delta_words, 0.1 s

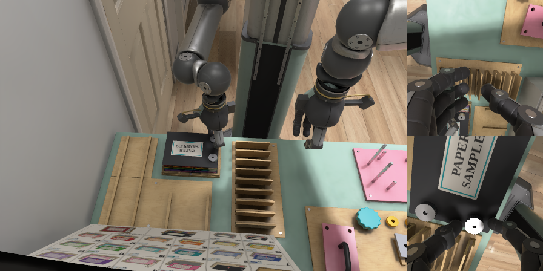R 17 719 499, 0 100 0, -31 1 95, 32, tips 0 -26 145, 23 102 129, 0 24 146, -23 98 133. L 231 567 392, 0 100 -1, -6 -1 -100, 15, tips 0 17 145, 23 -16 147, 0 -15 147, -23 -16 147. Base. Camera 783, -1 82 58, 100 2 0

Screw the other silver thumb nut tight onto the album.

R left 1 ccw 18 close 1t500500500i500500500m500500500r500504496 L right 0 close 1t500500500i500500500m500500500r500500500 B500500500
